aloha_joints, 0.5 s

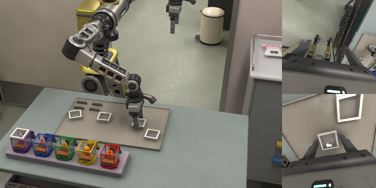R joints 20 100 -48 103 -86 56 4, 325 -510 29, 10 0 -99, 4 -100 0, 74. L joints 121 3 -95 78 -59 94 -106, 400 -53 307, 0 0 -100, 0 -100 0, 110. Torso joints 459. Base. Camera 676 -1867 1123, -20 80 -56, 97 24 0
[2.114, 0.055, -1.652, 1.357, -1.031, 1.640, -1.842, 1.00, 0.357, 1.749, -0.837, 1.796, -1.508, 0.971, 0.072, 0.68, 0.459, 0.000, 0.000, 0.000]

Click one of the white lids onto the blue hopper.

[2.114, 0.054, -1.653, 1.357, -1.031, 1.640, -1.843, 1.00, 0.356, 1.749, -0.837, 1.796, -1.508, 0.970, 0.072, 0.43, 0.459, 0.000, 0.000, 0.000]
